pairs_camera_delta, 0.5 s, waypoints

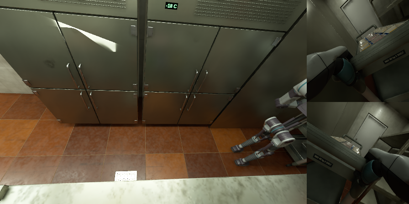R 2212 382 1370, 38 56 74, 92 -30 -24, 0, tips 16 59 147, 30 60 154, 6 79 150. L 2192 127 1582, 30 54 79, -94 29 16, 0, tips 20 -48 149, 32 -58 152, 5 -57 152. Base. Camera 1108, 9 -65 -75

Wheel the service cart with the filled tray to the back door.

R: position x=-2 y=-5 z=-2 rotation rx=-0.3 ry=+0.0 rz=-1.5 thumb thumb_x=+11 thumb_y=+29 thumb_z=-14 index index_x=-2 index_y=-27 index_z=-14 middle middle_x=+0 middle_y=+0 middle_z=+0 | L: position x=+1 y=-5 z=-4 rotation rx=-0.4 ry=-0.8 rz=+0.7 thumb thumb_x=+2 thumb_y=-16 thumb_z=-7 index index_x=-2 index_y=+8 index_z=-4 middle middle_x=+1 middle_y=+2 middle_z=-1 | base forward=+53 left=-3 turn_left=+0.0
